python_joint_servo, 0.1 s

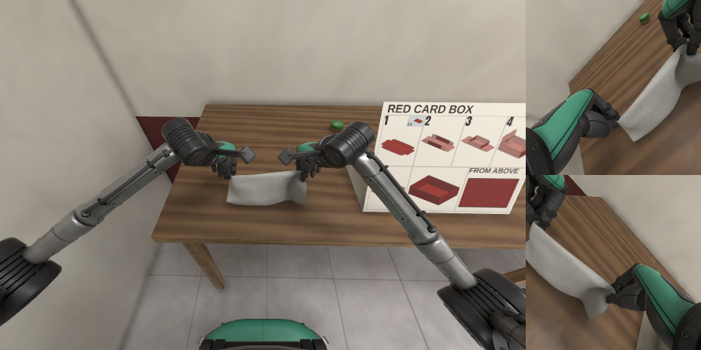R joints 31 28 -31 119 22 -89 30, 489 -111 898, 0 -1 -100, 98 20 0, 0, tips 16 43 126, 22 55 127, 4 51 126, -13 47 122, -28 49 109. L joints 43 37 -45 118 31 -84 41, 490 91 898, -1 0 -100, -97 23 1, 0, tips 12 -47 123, 22 -51 126, 3 -48 126, -13 -47 121, -28 -49 109. Torso joints 256. Base. Head 0 42. Camera 131 0 1306, 66 0 -75, 0 -100 0
right.servo_j([0.542, 0.495, -0.548, 2.085, 0.379, -1.561, 0.522])
right.gripper.move(0.000)
right.move_thumb(0.016, 0.043, 0.126)
right.move_index(0.022, 0.055, 0.127)
right.move_middle(0.004, 0.051, 0.126)
right.move_ring(-0.013, 0.047, 0.122)
right.move_little(-0.028, 0.049, 0.109)
left.servo_j([0.753, 0.642, -0.793, 2.056, 0.532, -1.471, 0.715])
left.gripper.move(0.000)
left.move_thumb(0.012, -0.047, 0.123)
left.move_index(0.022, -0.051, 0.126)
left.move_middle(0.003, -0.048, 0.126)
left.move_ring(-0.013, -0.047, 0.121)
left.move_little(-0.028, -0.049, 0.109)
torso.move(0.256)
base.move(0.000, 0.000, 0.000)
head.move(-0.001, 0.734)

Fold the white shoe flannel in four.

right.servo_j([0.549, 0.483, -0.558, 2.020, 0.368, -1.507, 0.506])
right.move_thumb(0.017, 0.066, 0.117)
right.move_index(0.021, 0.041, 0.121)
right.move_middle(0.005, 0.044, 0.122)
right.move_little(-0.028, 0.050, 0.109)
left.servo_j([0.754, 0.624, -0.805, 1.991, 0.517, -1.422, 0.694])
left.move_thumb(0.020, -0.081, 0.102)
left.move_index(0.019, -0.028, 0.114)
left.move_middle(0.006, -0.036, 0.120)
left.move_ring(-0.012, -0.047, 0.121)
head.move(-0.003, 0.734)
